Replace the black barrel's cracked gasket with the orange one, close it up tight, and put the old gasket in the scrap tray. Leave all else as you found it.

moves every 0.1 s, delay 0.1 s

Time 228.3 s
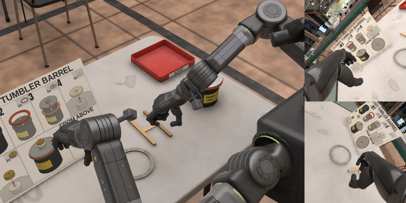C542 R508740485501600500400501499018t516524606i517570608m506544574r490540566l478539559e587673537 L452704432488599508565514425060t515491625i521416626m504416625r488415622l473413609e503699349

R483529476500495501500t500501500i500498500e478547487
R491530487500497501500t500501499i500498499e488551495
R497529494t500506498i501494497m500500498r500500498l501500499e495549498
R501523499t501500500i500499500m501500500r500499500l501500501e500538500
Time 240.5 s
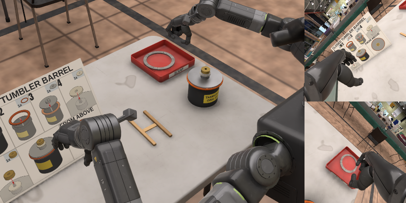C542 R526728598497600500423498564017t517525607i517569608m507544574r490540566l479539560e620695560 L452705432488599508565513425060t515491625i521416626m504416625r488415622l473413609e504699349

hold
hold
hold
R501499500
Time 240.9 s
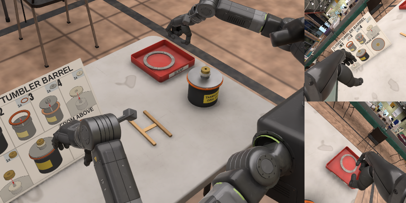C542 R526728598497600500423498564017t517525607i517569608m507544574r490540566l479539560e620695560 L453704432488599508565514425060t515491625i521416626m504416625r488415622l473413609e504699349

hold
hold
hold
hold
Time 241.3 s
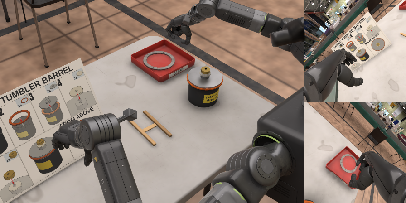C542 R525728598497600500423498564017t517525607i517569608m507544574r490540566l479539560e620695560 L453704432488599508565514425060t515491625i521416626m504416625r488415622l473413609e504699349

done
